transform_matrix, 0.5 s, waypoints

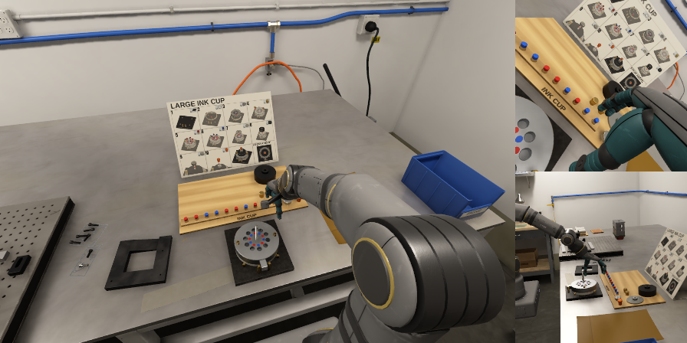R 466 -40 128, 0 0 -100, 100 1 0, 75, tips 13 -3 105, 20 82 106, 5 86 105. Base. Camera 21 136 661, 73 -21 -65, -27 -96 0
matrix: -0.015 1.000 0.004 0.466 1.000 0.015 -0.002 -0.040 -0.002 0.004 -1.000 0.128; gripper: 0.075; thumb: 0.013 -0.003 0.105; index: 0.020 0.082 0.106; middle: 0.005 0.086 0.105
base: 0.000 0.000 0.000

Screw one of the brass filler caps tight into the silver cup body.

matrix: -0.151 0.988 0.004 0.492 0.988 0.151 0.001 -0.049 0.000 0.004 -1.000 0.121; gripper: 0.033; thumb: 0.013 0.017 0.105; index: 0.020 0.061 0.106; middle: 0.005 0.062 0.105
